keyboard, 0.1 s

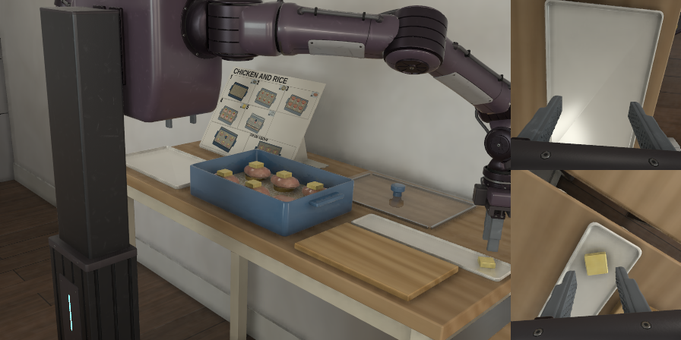R 492 499 1088, 0 100 0, -21 0 -98, 44. L -207 407 1667, 0 100 0, -73 0 -68, 76. Base. Camera 560, 1 31 95, 100 -2 0

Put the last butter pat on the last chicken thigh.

R> f8 q1
